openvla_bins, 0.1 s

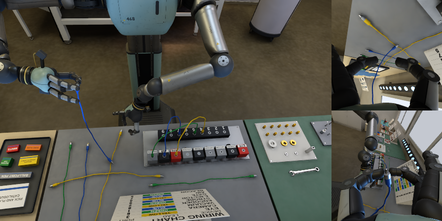R -292 -92 696, 97 14 21, 11 54 -84, 6, tips 0 -13 127, 23 78 145, 0 11 129, -23 78 145. L -195 91 1017, -45 72 53, 58 68 -44, 32, tips 0 26 129, 23 -102 130, 0 -24 130, -23 -103 129. Base. Camera 1049, 5 -56 -83

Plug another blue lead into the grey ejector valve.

141 134 120 131 125 127 0 128 128 128 128 128 128 128 128 128 128 128 128 124 138 128 128 125 125 65 128 128 128 128 128 128 128 128 128 128 128 128 128 128 128
